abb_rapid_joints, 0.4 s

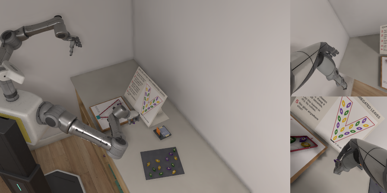R joints -8 70 -20 118 19 -66 80, 488 -549 67, 2 -4 -100, 81 -58 4, 1, tips 17 37 123, 19 62 124, 7 47 74, -11 44 65. L joints 109 34 -70 72 -103 87 -119, 672 -53 492, 0 0 -100, -100 0 0, 104, tips 9 10 133, 25 -112 135, 6 -113 135, -11 -113 131. Torso joints 773. Base. Camera -747 -995 1547, 70 20 -68, 29 -96 1
T_ROB_R: MoveAbsJ [-7.8,70.3,-19.9,118.1,18.8,-66.1,80.4], vmax, fine, tool0;
T_ROB_R: g_MoveTo 1.4;
T_ROB_R: Set_thumb [17.4,37.0,122.6];
T_ROB_R: Set_index [18.8,62.0,123.8];
T_ROB_R: Set_middle [7.1,47.1,74.1];
T_ROB_R: Set_ring [-10.6,44.2,65.2];
T_ROB_L: MoveAbsJ [109.4,34.1,-70.0,71.8,-103.1,86.8,-118.8], vmax, fine, tool0;
T_ROB_L: g_MoveTo 103.7;
T_ROB_L: Set_thumb [8.8,9.9,133.1];
T_ROB_L: Set_index [24.9,-112.5,134.8];
T_ROB_L: Set_middle [6.5,-112.6,135.3];
T_ROB_L: Set_ring [-11.4,-113.2,131.3];
Set_torso [772.9];
Set_base [0.0,0.0,0.0];

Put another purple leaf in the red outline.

T_ROB_R: MoveAbsJ [3.4,68.0,-29.3,118.5,21.7,-61.6,69.1], vmax, fine, tool0;
T_ROB_R: g_MoveTo 0.0;
T_ROB_R: Set_thumb [17.4,40.3,121.7];
T_ROB_R: Set_index [19.0,60.0,122.6];
T_ROB_R: Set_middle [7.1,47.1,74.0];
T_ROB_R: Set_ring [-10.6,44.3,65.1];
T_ROB_L: MoveAbsJ [109.5,34.1,-69.9,71.7,-103.0,86.8,-118.9], vmax, fine, tool0;
Set_torso [771.4];
